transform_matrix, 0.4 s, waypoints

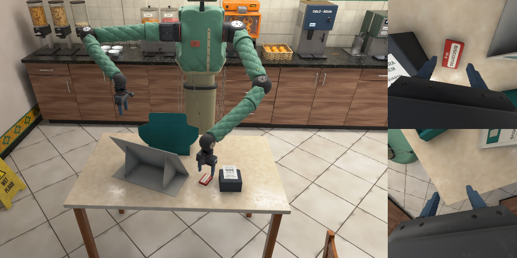R 545 -507 263, 0 0 -100, 98 -20 0, 65. L 905 21 68, 0 0 -100, -52 -85 0, 71. Base. Camera 2132 -43 1136, -84 -1 -54, -1 100 1
right matrix: 0.199 0.980 0.003 0.545 0.980 -0.199 -0.001 -0.507 -0.001 0.003 -1.000 0.263; gripper: 0.065
left matrix: 0.855 -0.519 -0.001 0.905 -0.519 -0.855 -0.002 0.021 0.001 0.002 -1.000 0.068; gripper: 0.071
base: 0.000 0.000 0.000

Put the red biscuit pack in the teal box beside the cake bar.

right matrix: 0.199 0.980 0.003 0.545 0.980 -0.199 -0.001 -0.507 -0.001 0.003 -1.000 0.262
left matrix: 0.855 -0.519 0.001 0.905 -0.519 -0.855 -0.002 0.021 0.002 0.001 -1.000 0.015; gripper: 0.067
